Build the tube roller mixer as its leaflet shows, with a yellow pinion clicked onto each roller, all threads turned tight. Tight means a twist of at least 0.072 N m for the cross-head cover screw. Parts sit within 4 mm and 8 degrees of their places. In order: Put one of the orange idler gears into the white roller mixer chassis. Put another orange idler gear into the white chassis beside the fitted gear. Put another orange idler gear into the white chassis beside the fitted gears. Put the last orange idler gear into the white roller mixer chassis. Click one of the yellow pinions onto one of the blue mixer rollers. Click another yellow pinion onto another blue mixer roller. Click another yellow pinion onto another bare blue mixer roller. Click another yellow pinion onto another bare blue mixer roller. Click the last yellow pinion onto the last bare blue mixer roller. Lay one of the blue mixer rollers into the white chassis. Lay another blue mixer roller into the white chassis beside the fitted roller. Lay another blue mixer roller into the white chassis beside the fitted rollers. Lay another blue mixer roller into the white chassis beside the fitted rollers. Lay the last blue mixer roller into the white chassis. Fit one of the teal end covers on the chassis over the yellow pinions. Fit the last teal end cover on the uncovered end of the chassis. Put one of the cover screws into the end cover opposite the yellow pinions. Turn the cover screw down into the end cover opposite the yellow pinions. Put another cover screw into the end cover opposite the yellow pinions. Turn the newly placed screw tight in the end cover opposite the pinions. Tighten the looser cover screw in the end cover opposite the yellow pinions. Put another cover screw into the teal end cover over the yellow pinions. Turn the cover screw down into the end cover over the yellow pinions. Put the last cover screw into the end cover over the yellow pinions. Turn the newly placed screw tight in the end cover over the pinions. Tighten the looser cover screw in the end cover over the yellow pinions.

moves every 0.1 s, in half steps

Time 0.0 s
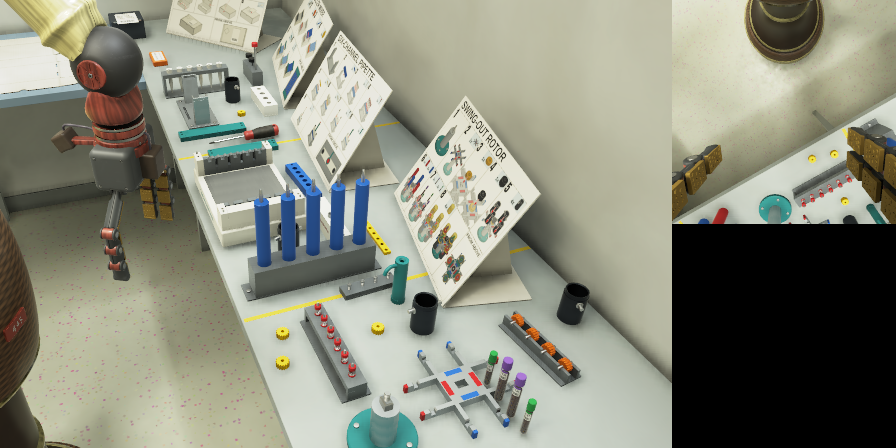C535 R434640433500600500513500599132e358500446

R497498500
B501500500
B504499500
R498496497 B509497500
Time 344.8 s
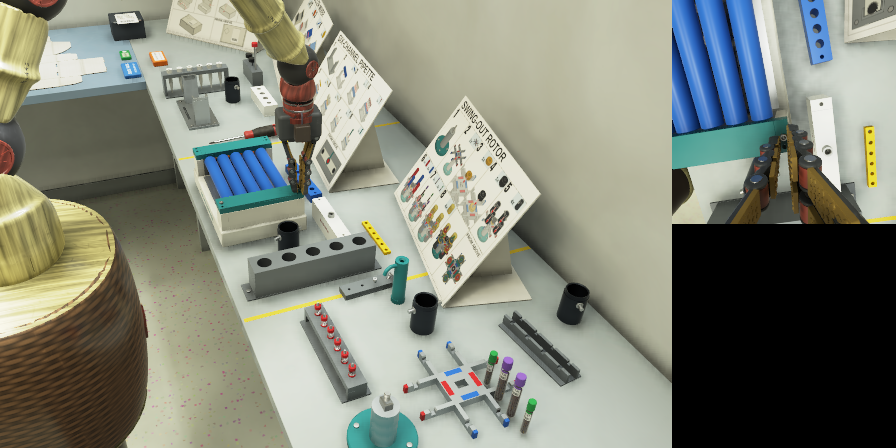C535 R483688554500600500597500526007e437541499

R499496498502518499500
R497496500502538499500
R496496501502550499500
R496496501500552500500
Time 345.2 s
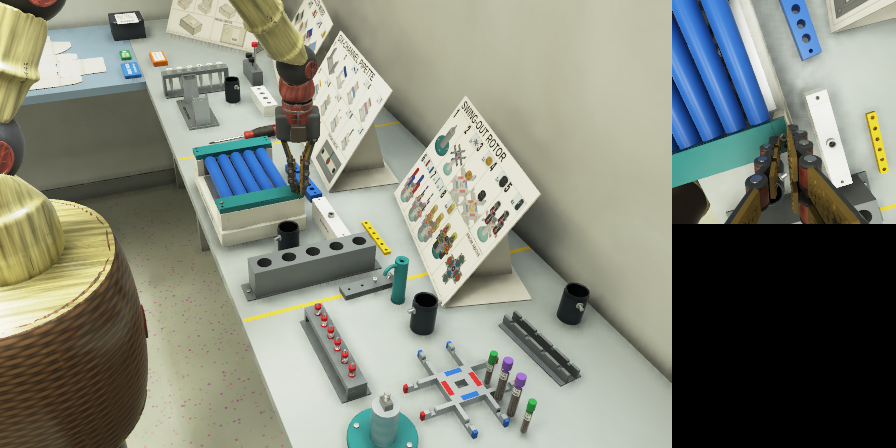C535 R483688554500600500600500506007e436541499

R496496501500550500500
R497496502502548499500
R497496502502530499500
hold
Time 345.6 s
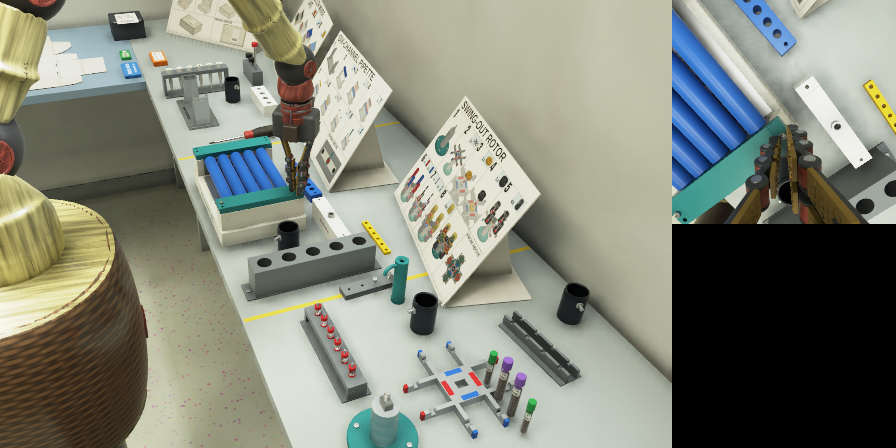C535 R482688553500600499597500475006e436541499

R500496503503502500500
hold
hold
hold
R499496498500500500500
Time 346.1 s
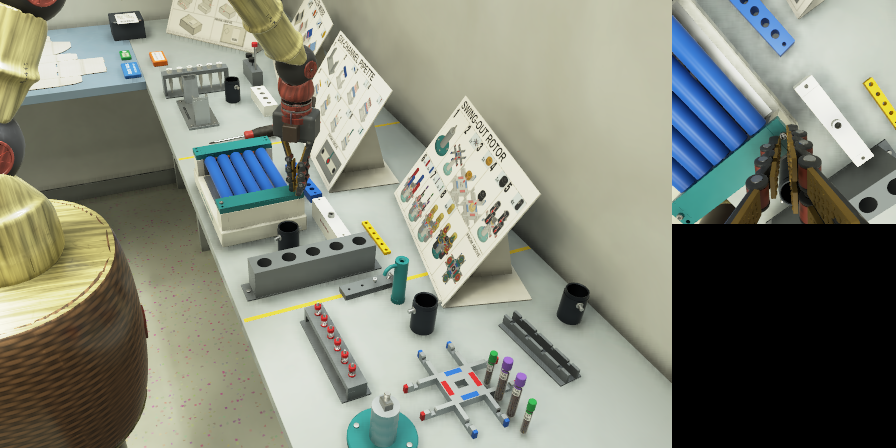C535 R482688553500600500596500474006e436541499

hold
hold
hold
R499496496500500500500
hold
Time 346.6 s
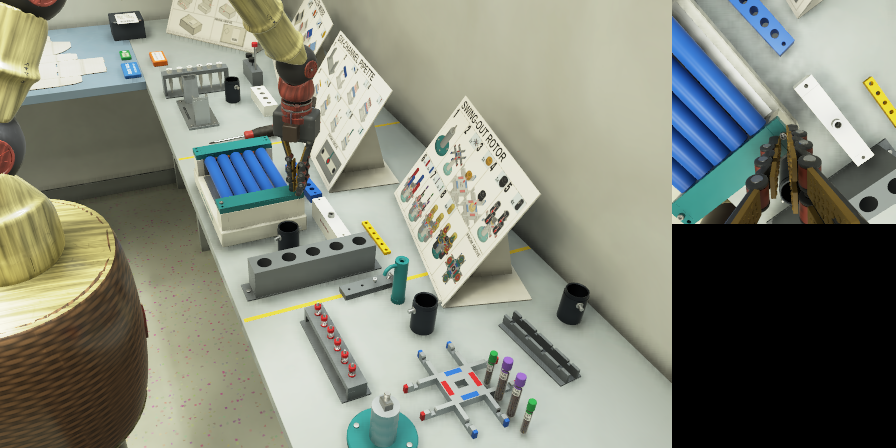C535 R482688553500600499596500473006e436541499

hold
hold
R498496497500500500510
hold
hold
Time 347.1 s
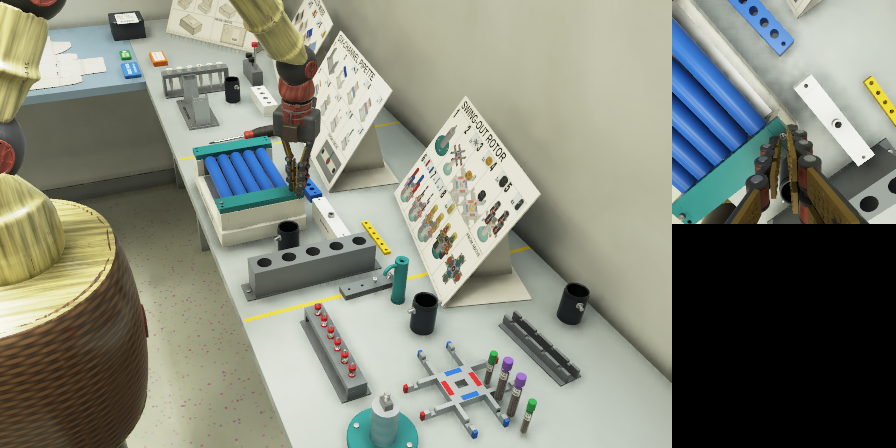C535 R482688553499600499596500473007e436541499

hold
hold
hold
R499494498502498499500
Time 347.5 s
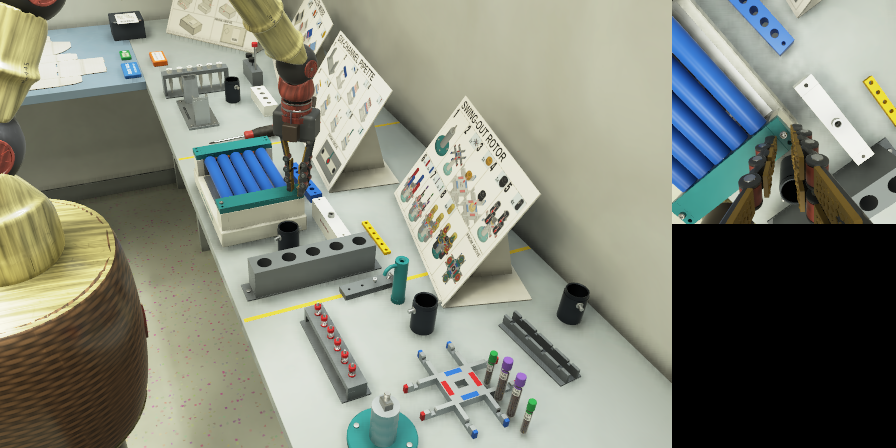C535 R482688553499600499596500473016e436541499

R500480500503492498500
R500462503502484499500
R501450502502466499500
R505450496500448500500
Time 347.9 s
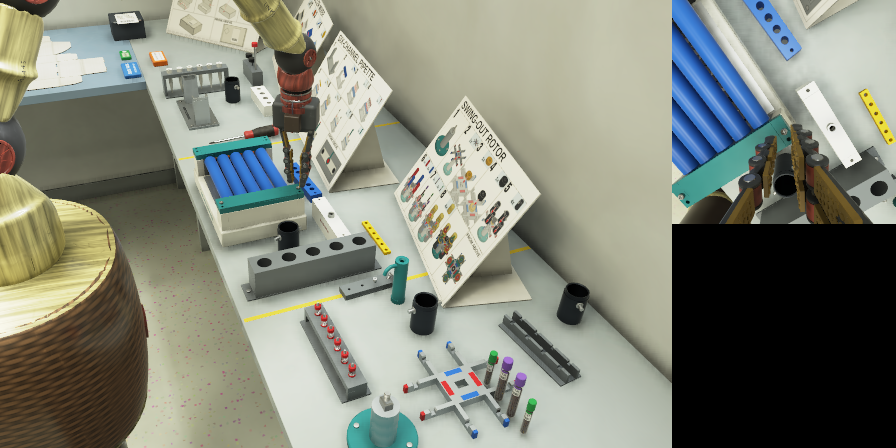C535 R482682554500600500599500484016e434537497

R512464483500436500500
R519478475500432500505
R523488467500430500500
R524492466500430500500
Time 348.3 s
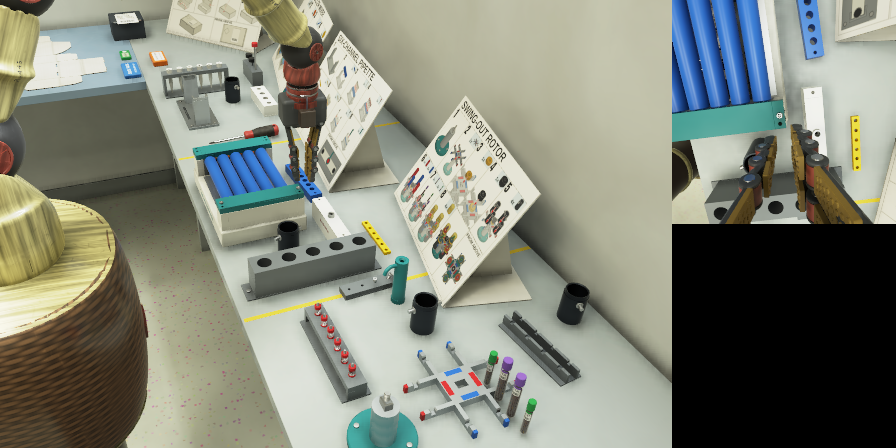C535 R486677549500600501593499536017e435534494

R526492465500430500500
R526494465500430500500
R528494464499430498500
R529496462499430498500
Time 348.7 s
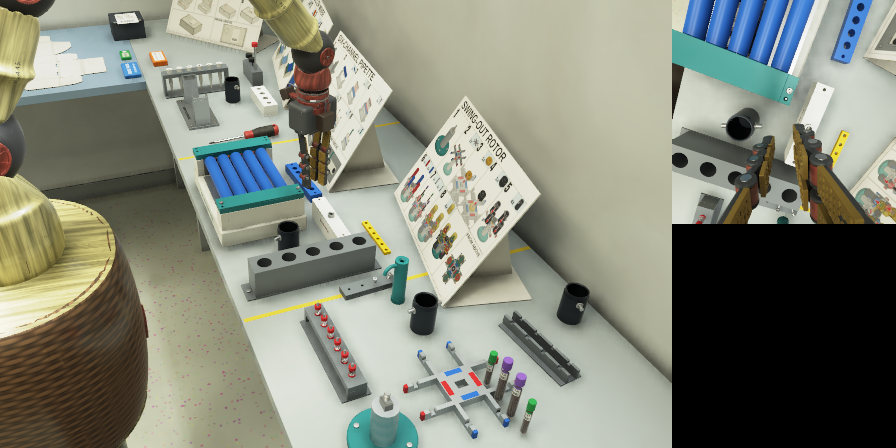C535 R492677543501600500566499575022e438533490

R529496462500428500500
R528496464500428500500
R528496464500430500500
R529496462499430498500
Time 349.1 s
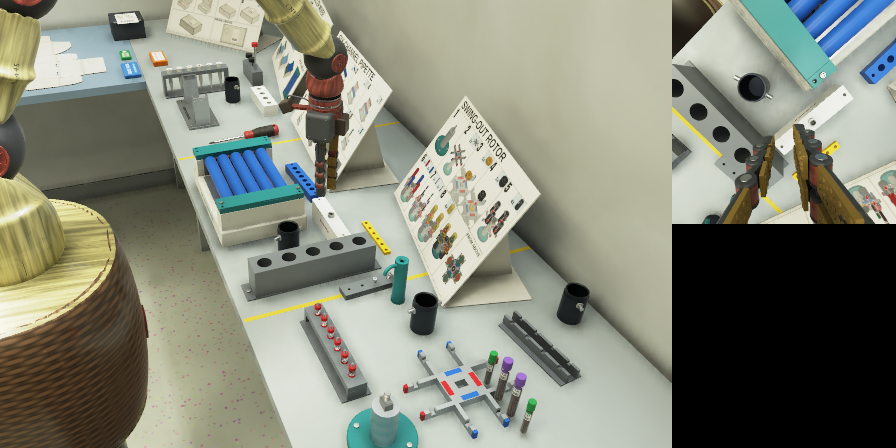C535 R498677536500600501523499597022e441533487

R529496462499430498500
R529496462500428500500
R529496462500430500500
R529496462500430500500
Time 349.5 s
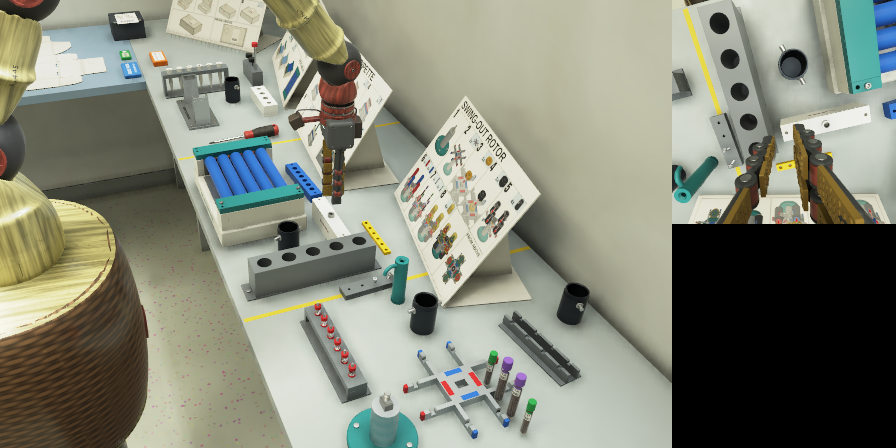C535 R504677529500600501475499597022e444533483

R529496462499430498500
R528496464499428498500
R528496464500428500500
R528496464500430500500
